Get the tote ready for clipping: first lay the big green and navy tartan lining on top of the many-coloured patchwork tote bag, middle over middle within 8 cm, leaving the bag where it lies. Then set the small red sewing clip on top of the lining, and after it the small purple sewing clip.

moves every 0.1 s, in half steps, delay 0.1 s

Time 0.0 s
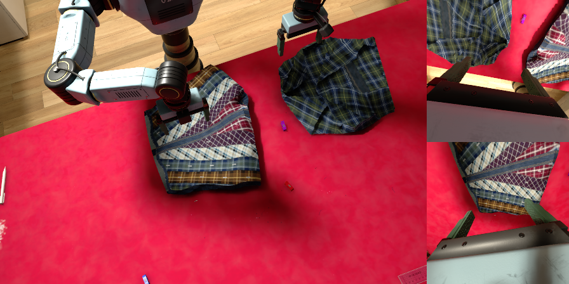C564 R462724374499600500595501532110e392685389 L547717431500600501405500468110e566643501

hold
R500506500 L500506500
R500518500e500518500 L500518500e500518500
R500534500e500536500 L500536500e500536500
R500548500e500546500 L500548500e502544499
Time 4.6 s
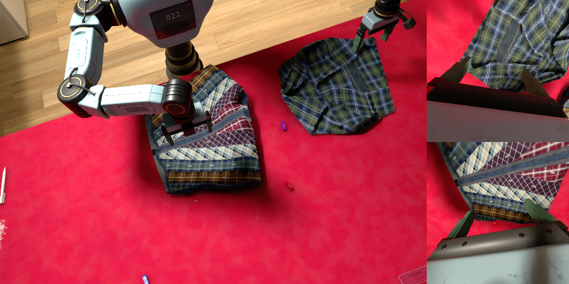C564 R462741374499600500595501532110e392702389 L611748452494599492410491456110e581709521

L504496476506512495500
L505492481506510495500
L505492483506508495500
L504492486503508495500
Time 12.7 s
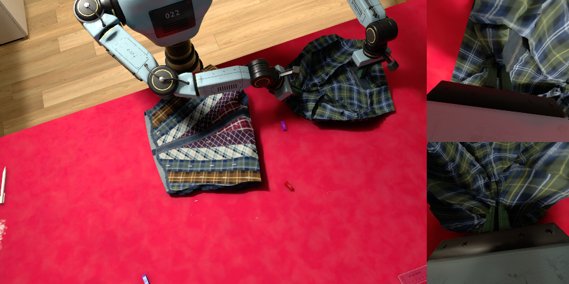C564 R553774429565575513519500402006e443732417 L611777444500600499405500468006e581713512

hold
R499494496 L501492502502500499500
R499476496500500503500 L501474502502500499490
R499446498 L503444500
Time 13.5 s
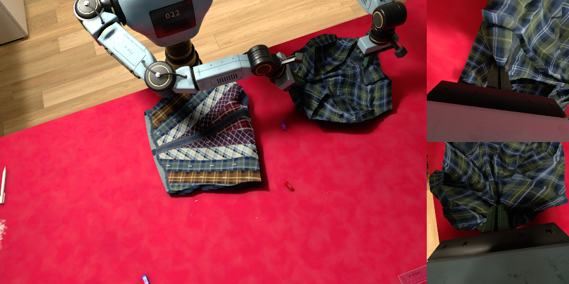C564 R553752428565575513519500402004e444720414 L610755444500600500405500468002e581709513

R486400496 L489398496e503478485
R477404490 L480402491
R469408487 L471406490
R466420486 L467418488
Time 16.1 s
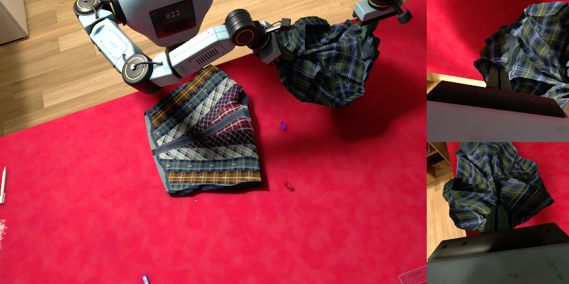C564 R537716422565575512519500402004e431702402 L594718438499600500405500468002e581694504

R408474466 L410470464e493472469
R403478462 L404474464e491470466
R399482460 L400482462e488468463
R399488460 L400488462e487466464
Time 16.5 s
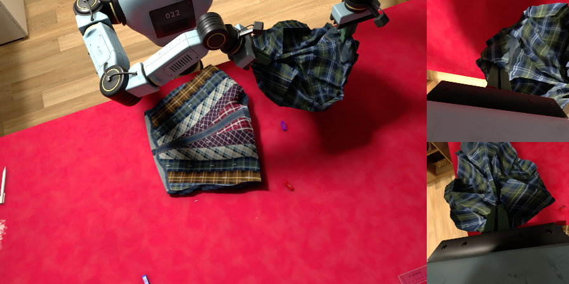C564 R517710414566575512519499402004e413703393 L574712430500600500405500468002e579687497

R398496459 L399494460e483462460
R399500460 L400498462
R396502460 L398502462
R396502460 L398504462
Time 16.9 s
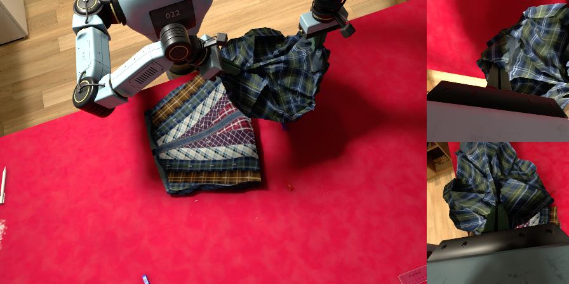C564 R494709406565575512519499402004e393707389 L552711421500600500405500468002e575681486

R398504459 L400504462
R398502459 L400502462e463472438
R398502459 L400504462e457470437
R398502459 L399504460
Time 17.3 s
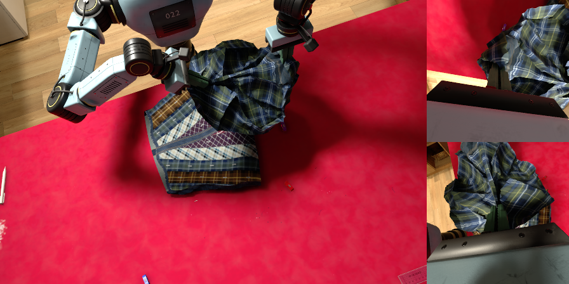C564 R472710397565575512519499402004e372711391 L530712413499600500405499468002e567675472

R398506459 L399506460
R398512459 L402510461
R402522461 L406520463
R408536461 L411532466e444494443
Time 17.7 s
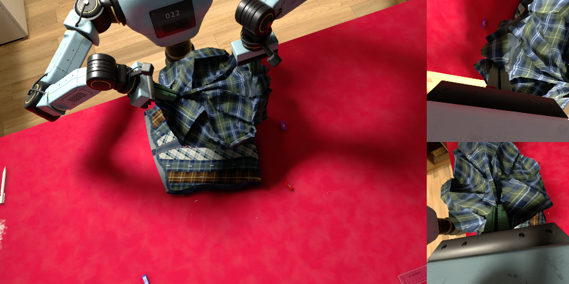C564 R449712389565575512519500402004e353715397 L507713404499600500405499468002e555673457

R423558467 L425550470
R439578472 L443566477499500498500
R462592482 L466578483
R480600488 L482584491
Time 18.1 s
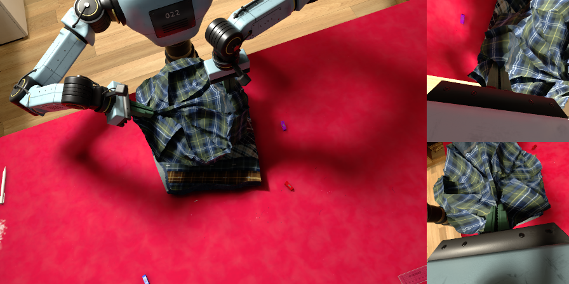C564 R434726383565575513519500402004e340722407 L492725398500600500405500468002e547676448

R492602493 L496586498
R498602494 L503586500
R500602497 L504586499
R499598496498502501500 L504584499
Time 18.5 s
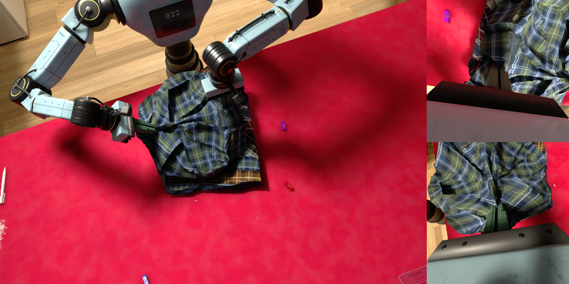C564 R433748383565575513520500402004e336729412 L490744398499600500405499468002e548686445

R497584497 L503576500
R497568497 L504564502
R499550496 L504546502
R499532496500502500537 L504530499502500499538
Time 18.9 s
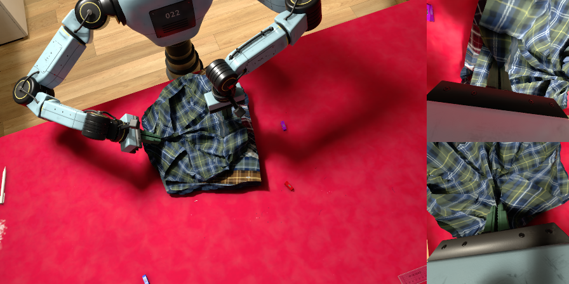C564 R433765383565575513520500402004e335734415 L490759398499600500405499468002e549693444

R497518497
L504504502
R503500497498500501500
hold
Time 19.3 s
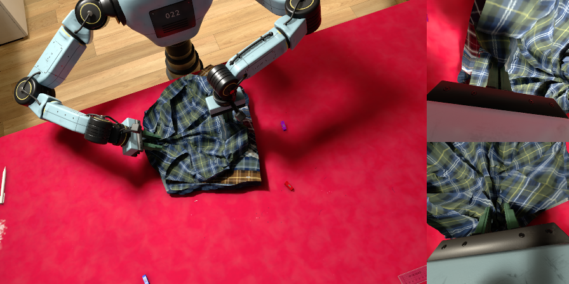C564 R432768382565575512519500402041e335734416 L491762398500600500405500468002e549694444

hold
hold
hold
hold
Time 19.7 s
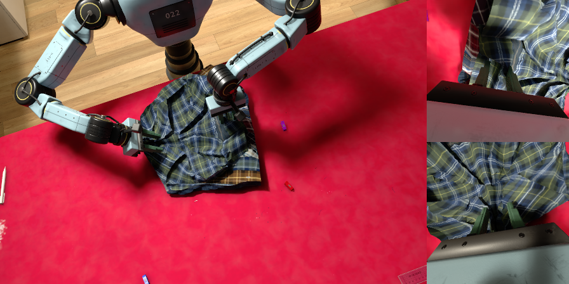C564 R433768382565575512519500402041e335734415 L491762398500600500405500468040e549694443

hold
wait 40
R500498500
R500488500 L500490500
R500472500 L500478500
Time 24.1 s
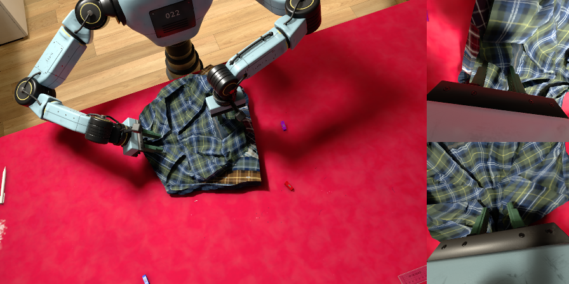C564 R433767382565575512519500402041e335734415 L491761398500600500405500468040e549694444

R498448501 L500460500
R498428501 L500442500
R500414500 L500432500e496460508
R500406500 L498426501
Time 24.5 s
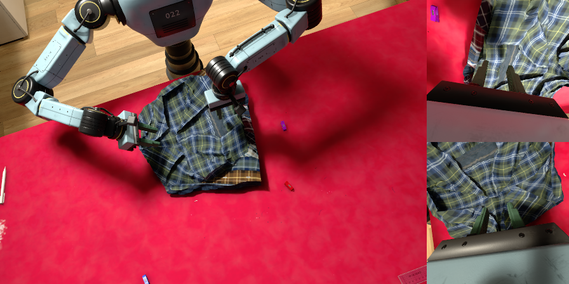C564 R433752382565575512519499402041e335729413 L491749398500600500405500468040e549688445

R501410502 L498430501
R501420502 L500438500
R500442500 L500454500
R500464500 L500472500
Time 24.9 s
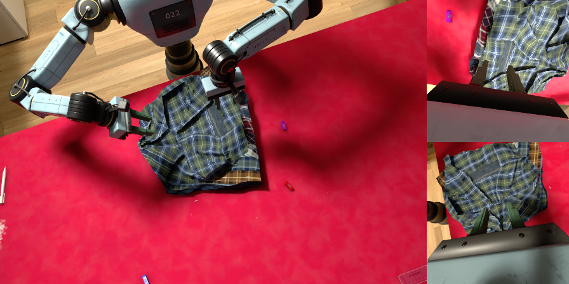C564 R433736382564576512519499402041e337725409 L491737398500600500405500468040e548682446

R500484500 L500488500
L500496500
R500500500
hold
L503500497
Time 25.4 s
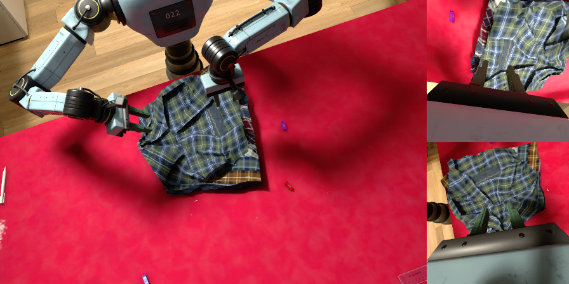C564 R432732382565575512519499402041e338723408 L491734398500600500405500468040e547681446

R495500497500498500500 L513502487497498497500
R487498493500498503500 L526504472495494497500
R477496488497498505500 L544506449491490495500
R469496484493496508500 L562508430488486492497e497502497
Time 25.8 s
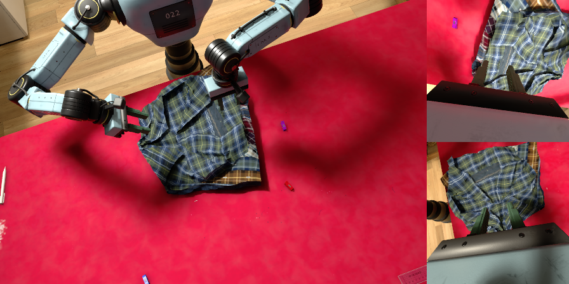C564 R430732381563576512520499402041e338723408 L495735393502600498406501465040e548681446

R458494480493494511500 L570510421488486492500e495506494
R449492474493492511500 L573510416485486491500e492508491
R443492471493492513500 L576510413482484491500
R442492469491492515500 L576512413482484491500
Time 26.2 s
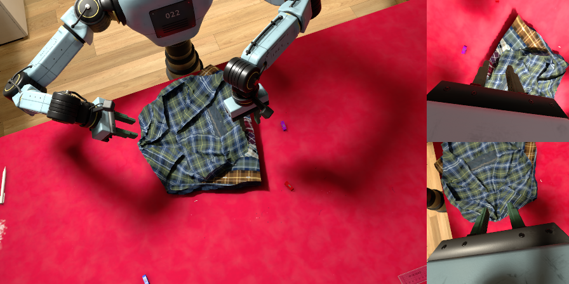C564 R419730376555583511526496403041e336719409 L513737373510599487412503453037e546683444

R442490469491490515500 L573516416484484493500
R439490469491490515500 L572522417484484493500
R442492469491492515500 L568534422484486493500
R446492471493492513500 L562548430487488493500e467532475
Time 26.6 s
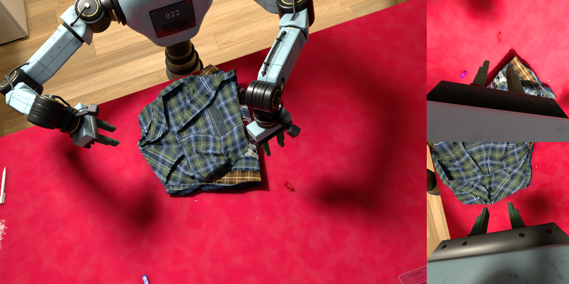C564 R406728369545589509533492406041e335716409 L528743355517596478418502443037e541690439

R456492477494494512500 L551562442488490494500
R465496482495494509500 L535566454489492496497
R474496487497496505500 L522556472493496498500
R484498493498498504500 L512538486496498498500
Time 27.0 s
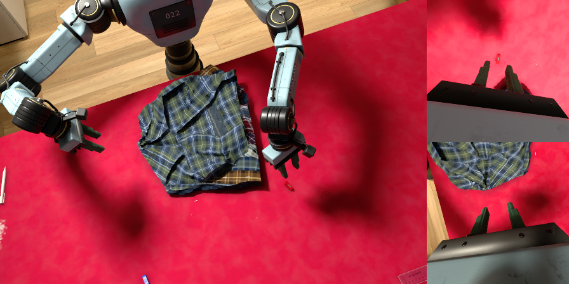C564 R398727365539592508538492408041e335714409 L537755346521594474422501438034e536696435

L505518493
hold
R500500500 L497502500
hold
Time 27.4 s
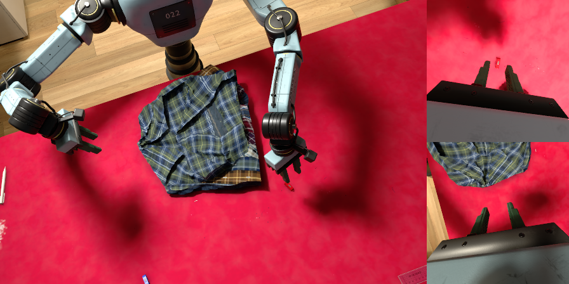C564 R396727364538592507538492408041e335714409 L538758345522593472422500438034e534700434

hold
hold
L499512498
L497526500500498500500
L496546498500494500500
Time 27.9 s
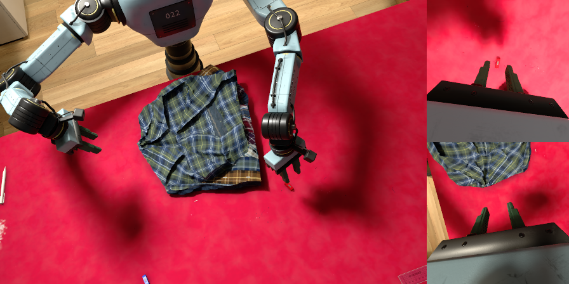C564 R396727364538592507538492408041e335714409 L537760345522594472422500437034e534701434

L495558497500492500500
L495560497500494500500
L496548498
L499532498
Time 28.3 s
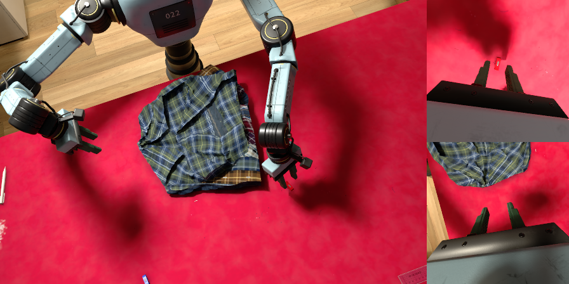C564 R396727364538592507538492408041e335714409 L536772345524594474425500434034e530709432

L500518500
L500508500
hold
hold
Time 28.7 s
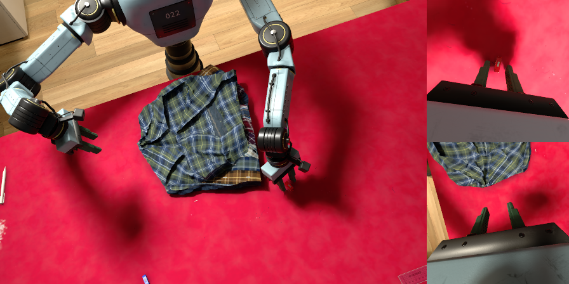C564 R396727364538592507538492408041e335714409 L536776345524593474425500434034e530710432

L500500500500500500466
hold
L500500500
hold
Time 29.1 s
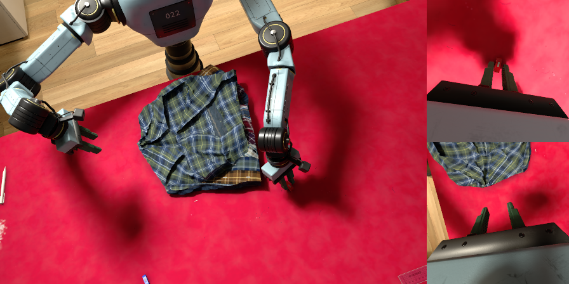C564 R396727364538592507538492408041e335714409 L536776345524593474425500434010e530710432

L500498500
L500484500
L500466500
Re500502500 L498438501e511458504
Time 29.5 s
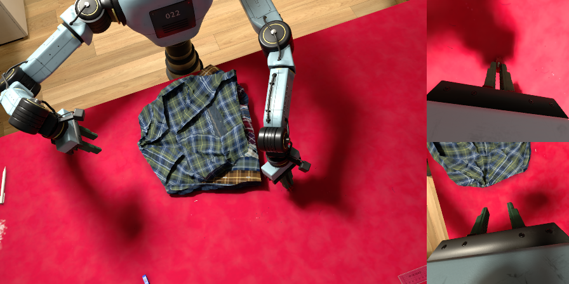C564 R396727364538592507538492408041e335714409 L536773344524593473425500434010e531708433

L501412502
L501402502
L498406501
L498428501
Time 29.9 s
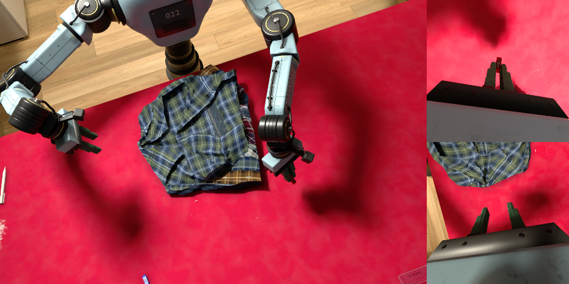C564 R396727364538592507538491408041e335714409 L536755344524593473425500434010e532697433

L498454501
L500480500
hold
hold
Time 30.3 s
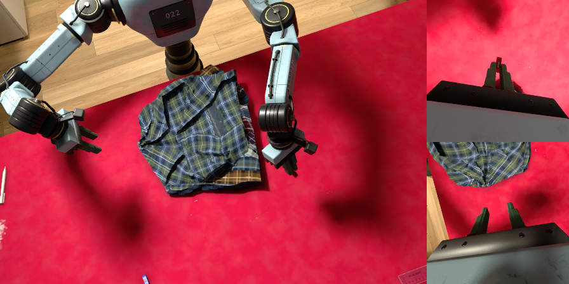C564 R396727364538592507538492408041e335714409 L536746345524594474425500434010e531694434

L487500506
L468500515
L443498528e518476513
L420498538
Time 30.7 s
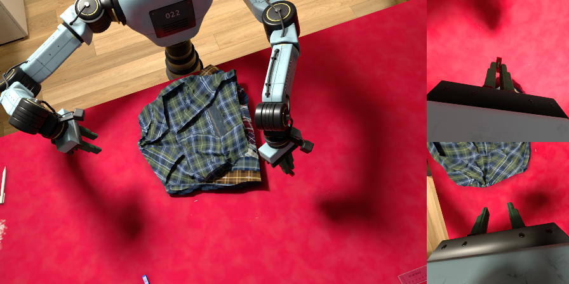C564 R396727364538592507538492408041e335714409 L531746347524593473425500434010e534692435

L410498544
L405498545
L404498546
L401496546e479478496
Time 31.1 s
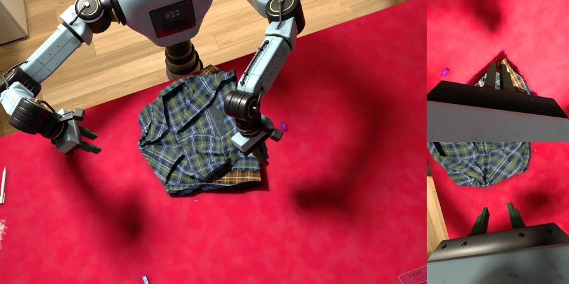C564 R397727364538592507538492408041e335714409 L511745356524593473425500434010e534687436

L403496545e472478494
L404498546e467484491
L402498548e461486490
L403498545
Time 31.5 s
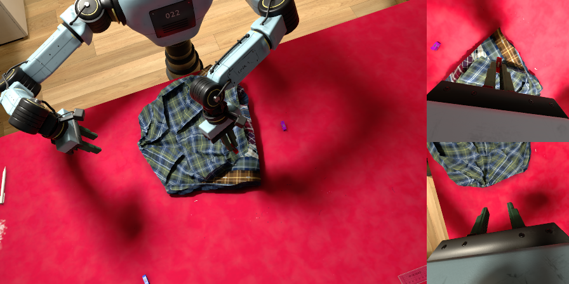C564 R396727364538592507538492408041e335714409 L489744367524593473425500434010e527683435

L403500545500500500500
L405504545
L409516543
L413530539
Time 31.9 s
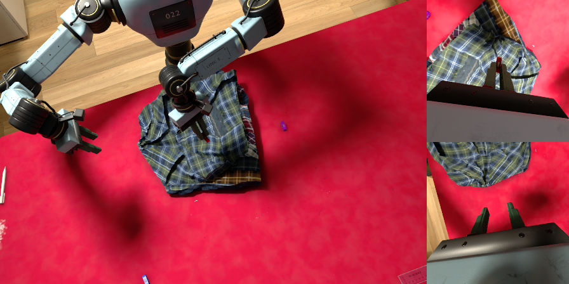C564 R396727364538592507538492408041e335714409 L468744377524593473425500434010e515683432

L425550534e446516487
L442564526
L458578518
L472584513
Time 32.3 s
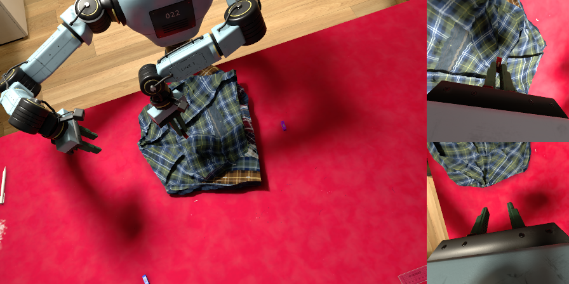C564 R396727364538592507538492408041e335714409 L452756384524593473425500434010e505689429

L483574508
L491560505
L496542501
L498522501500500500516
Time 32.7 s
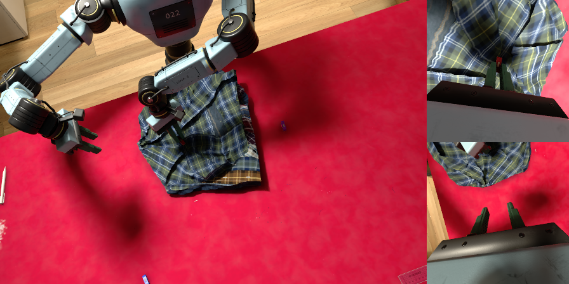C564 R396727364538592507538492408041e335714409 L449772386524593473425500434010e502697427

L500510500e498496501
Le498494501
hold
hold
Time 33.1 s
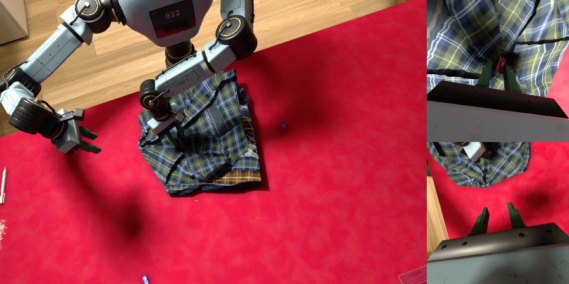C564 R396727364538592507538492408041e335714409 L449774386524593473425500434026e501697427

hold
hold
hold
L500484500
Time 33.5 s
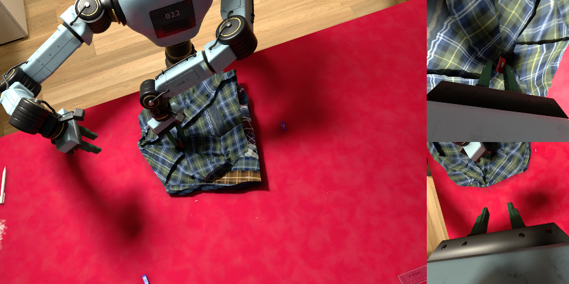C564 R396727364538592507538492408041e335714409 L449774385524593473425500434026e501697427

L500462500
L500434500
L501412502
L514400504501502502500e523442512
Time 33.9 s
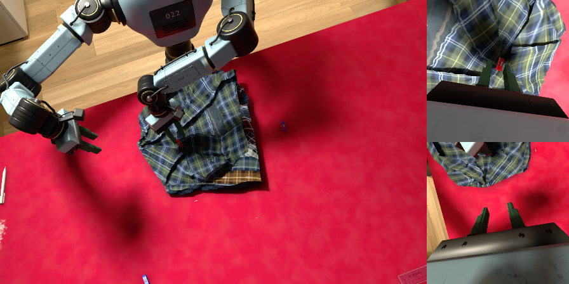C564 R396727364538592507538492408041e335714409 L449763385524593473425500434026e503690428

L531404506504506502500
L556418509508510501500
L578442511511512501503
L595468513512516503500
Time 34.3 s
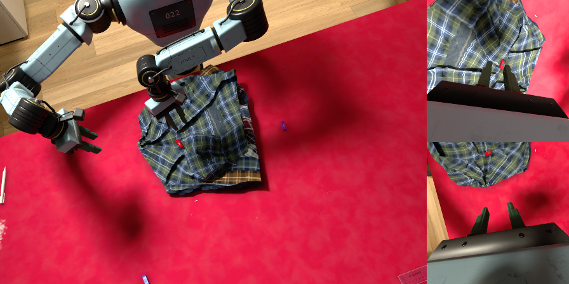C564 R396727364538592507538492408041e335714409 L458743387521595476421502438026e517680433

L602488515512518503500e600496532
L605498516514518504500e597502538
L607500515514518504500e595510542
L607502515514518504500e588514545
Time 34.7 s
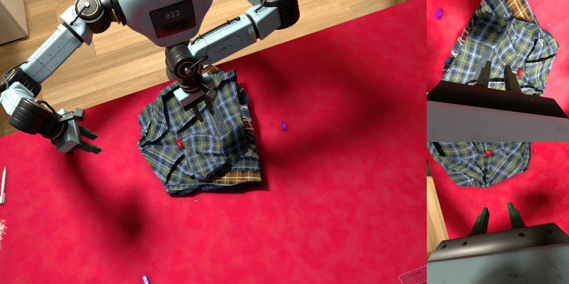C564 R396727364538592507538492408041e335714409 L481740390515597482413504450029e539681441

L604500514512518503503
L605502516511518504500
L607502515512520506500
L604508514512520506500
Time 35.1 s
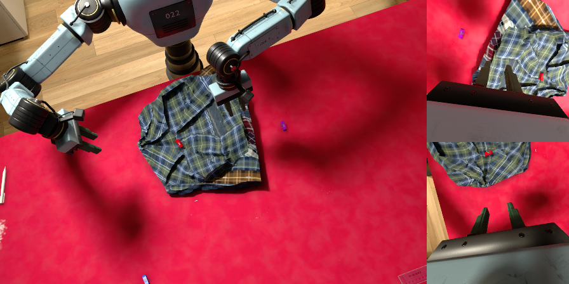C564 R396727364538592507538492408041e335714409 L505741393509599489407504464032e556685452

L601514514511518507503e551516551
L595530513509518505500
L588542511509516505500
L569558509508514504500
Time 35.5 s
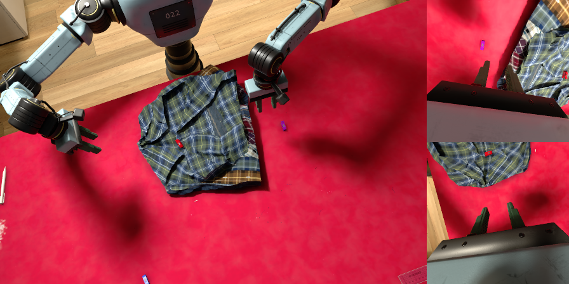C564 R396727364538592507538491408041e335714409 L527746396503600496403502478035e566691462

L551566506505512503500
L531556503504508502500
L517536502
L506516501
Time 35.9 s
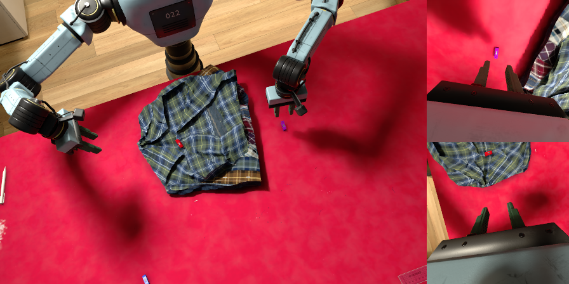C564 R397727364538592507538492408041e335714409 L537758398500600500401500485035e569697465

L501504502500500500500
L500500500
hold
L499502498
L499512498500498500500
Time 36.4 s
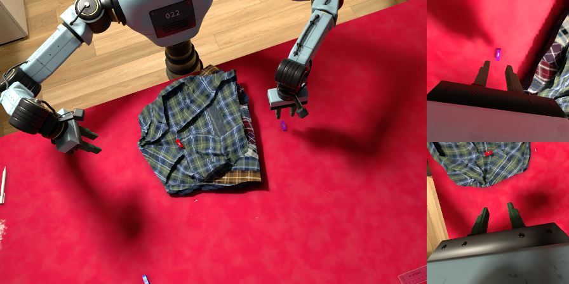C564 R396727364538592507538492408041e335714409 L537760398500600500401500485035e569698465

L500524500500494500500
L502544499500488500500
L502560499500486500500e499522496
L502560499500490500500e498520494
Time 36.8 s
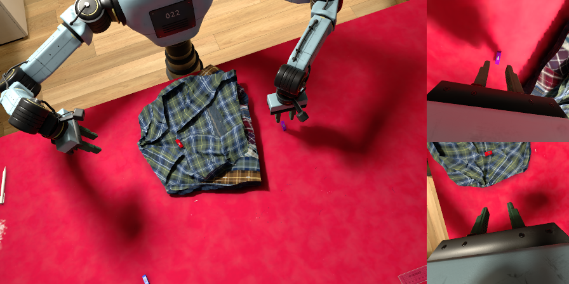C564 R397727364538592507538492408041e335714409 L537769398500600500402500478035e569701464

L502550499498494501500e498520494
L500534500
L500520500
L500508500500500500500
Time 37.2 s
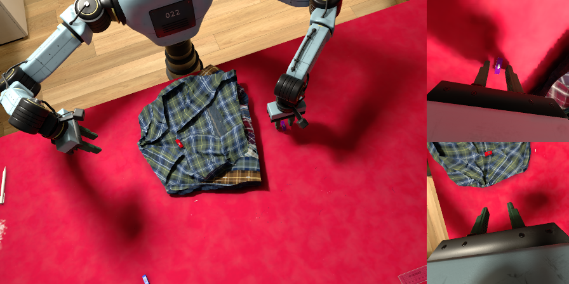C564 R397727364538592507538492408041e335714409 L537777398500600500403500475035e569705464

hold
hold
L500500500500500500465
hold
hold
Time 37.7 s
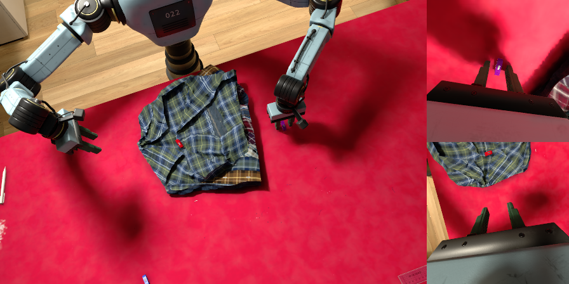C564 R396727364538592507538492408041e335714409 L537777398500600500403500475028e569705464

hold
hold
hold
L500492500
L500476500
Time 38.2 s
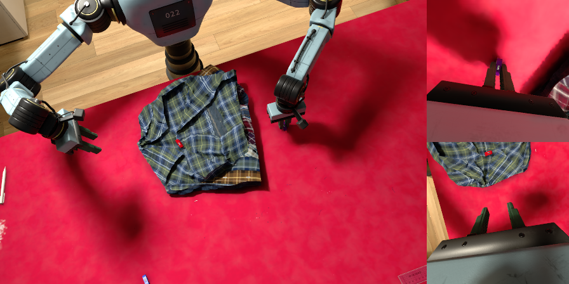C564 R396727364538592507538492408041e335714409 L537777398500600500403500475010e569705464

L498450501
L498424501
L501408502
L501402502e499452508
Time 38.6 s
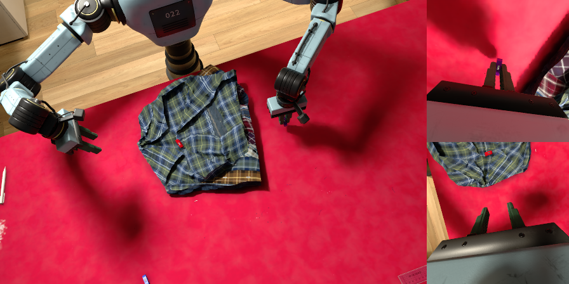C564 R396727364538592507538492408041e335714409 L537764398500600500403500475010e569699465

L500416500
L498442501
L500468500
L500488500
